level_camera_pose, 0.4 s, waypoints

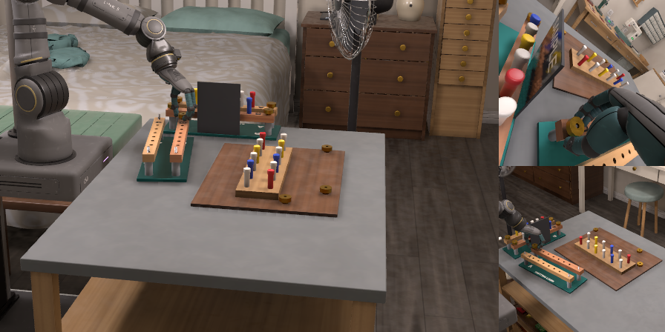R -154 585 1975, -2 100 1, 71 2 -70, 27, tips 12 19 104, 18 59 105, 4 58 105. Base. Camera 662, 1 34 94, 100 -2 0
R461646744498600501571502430027t500500500i500500500m500500500 B500500500

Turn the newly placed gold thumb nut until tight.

R462645744500600501599500513028i500501500m500501501
